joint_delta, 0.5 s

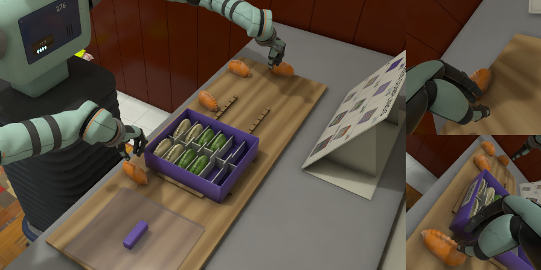R joints 75 64 -80 120 98 -46 1, 401 -86 102, 0 0 -100, 16 99 0, 15, tips 13 26 105, 18 53 106, 3 53 105. L joints 47 64 -35 86 81 -126 145, 530 474 107, 0 -1 -100, -16 -99 1, 14, tips 13 -26 105, 18 -53 106, 4 -53 106. Torso joints 244. Base. Camera 928 -603 842, -38 62 -68, 85 53 1

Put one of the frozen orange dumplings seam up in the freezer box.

R500500500500500500500501t500500500i500500500m500500500 L526495510318466540480501t500500500i500500500m500499500 B500500500
